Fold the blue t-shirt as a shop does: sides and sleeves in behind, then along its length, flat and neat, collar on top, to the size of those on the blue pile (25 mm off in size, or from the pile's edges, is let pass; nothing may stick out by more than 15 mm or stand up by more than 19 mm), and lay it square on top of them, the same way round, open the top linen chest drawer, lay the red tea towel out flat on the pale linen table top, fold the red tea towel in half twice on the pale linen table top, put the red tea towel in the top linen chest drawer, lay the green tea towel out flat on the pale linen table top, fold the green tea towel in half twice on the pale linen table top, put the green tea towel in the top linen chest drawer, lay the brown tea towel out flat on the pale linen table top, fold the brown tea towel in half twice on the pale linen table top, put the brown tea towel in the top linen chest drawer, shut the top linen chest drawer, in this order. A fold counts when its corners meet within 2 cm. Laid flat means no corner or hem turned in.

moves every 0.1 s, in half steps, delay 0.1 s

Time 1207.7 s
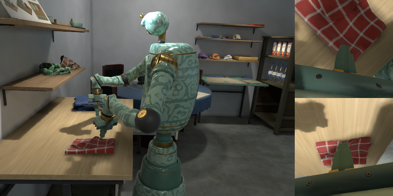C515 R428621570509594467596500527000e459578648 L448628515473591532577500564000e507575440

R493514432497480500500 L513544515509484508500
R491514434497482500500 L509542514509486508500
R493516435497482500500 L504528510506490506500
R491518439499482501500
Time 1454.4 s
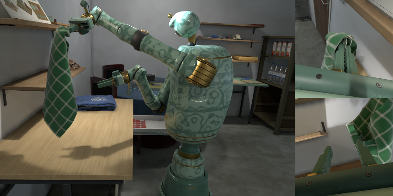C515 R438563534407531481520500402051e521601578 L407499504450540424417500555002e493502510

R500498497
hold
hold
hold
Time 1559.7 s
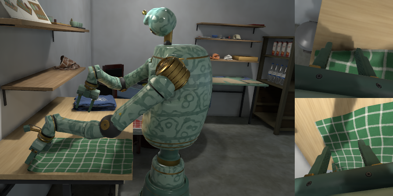C515 R415601543469595499595531503059e462574604 L371643478446584499498500600050e467585453

L500514500
L500512500
L500510500
L500510500
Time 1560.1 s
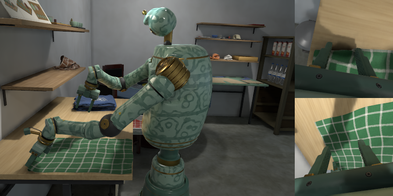C515 R415601543469595499595531503059e462574604 L371646478446584499498500600050e467584454

L500508500
L503506500
hold
hold
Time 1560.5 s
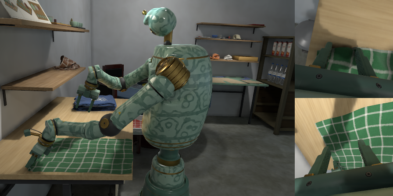C515 R415601543469595499595531503059e462574604 L371647478446584499498500600050e467584454

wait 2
L499502499
L497504500
L496504499
L493504499
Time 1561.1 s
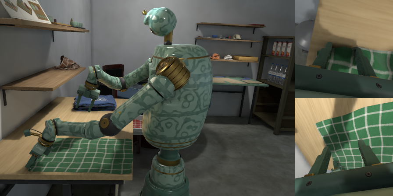C515 R415601543469595499595531503059e462574604 L371647478446584498497500600050e466584455

L490504499500500500503
L492504500
L492504500
L490504499
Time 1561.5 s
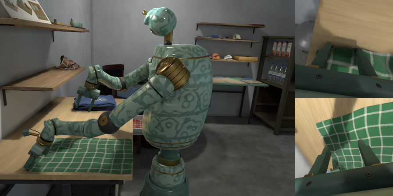C515 R415601543469595499595531503059e462574604 L369647478446584498497501600053e464582456

L490504499
L491504497
L491504497
L490502499
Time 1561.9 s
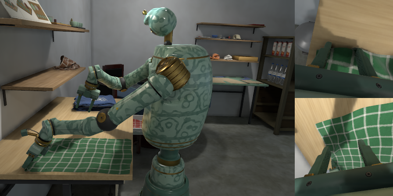C515 R415601543469595499595531503059e462574604 L367647477446584498497501600053e462579458

L494496500
L497490500
L497484500
L497478500
